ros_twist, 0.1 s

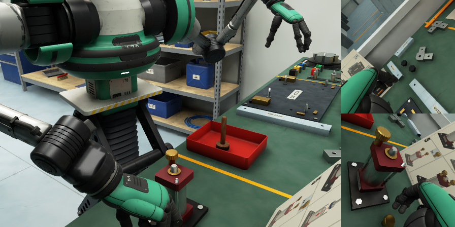R 474 -236 54, 1 0 -100, 52 86 1, 32, tips 15 23 125, 23 70 125, 6 70 125, -10 41 66, -21 39 59. L 315 447 258, 1 0 -100, -100 0 -1, 96, tips 15 12 123, 21 -106 124, 4 -106 125, -12 -107 122, -28 -104 102. Base. Camera 777 -443 435, -69 60 -40, 66 75 -2

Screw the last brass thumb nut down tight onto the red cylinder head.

right_twist: {linear: {x: 0.008, y: 0.009, z: -0.073}, angular: {x: 0.00, y: 0.00, z: 0.00}}
right_gripper: {position: 0.031}
right_thumb: {thumb_x: 0.000, thumb_y: 0.000, thumb_z: 0.000}
right_index: {index_x: 0.000, index_y: 0.000, index_z: 0.000}
right_middle: {middle_x: 0.000, middle_y: 0.000, middle_z: 0.000}
right_ring: {ring_x: 0.000, ring_y: 0.000, ring_z: 0.000}
right_little: {little_x: 0.000, little_y: 0.000, little_z: 0.000}
left_twist: {linear: {x: 0.000, y: 0.000, z: 0.000}, angular: {x: 0.00, y: 0.00, z: 0.00}}
left_gripper: {position: 0.096}
left_thumb: {thumb_x: 0.000, thumb_y: 0.000, thumb_z: 0.000}
left_index: {index_x: 0.000, index_y: 0.000, index_z: 0.000}
left_middle: {middle_x: 0.000, middle_y: 0.000, middle_z: 0.000}
left_ring: {ring_x: 0.000, ring_y: 0.000, ring_z: 0.000}
left_little: {little_x: 0.000, little_y: 0.000, little_z: 0.000}
cmd_vel: {linear: {x: 0.000, y: 0.000}, angular: {z: 0.00}}
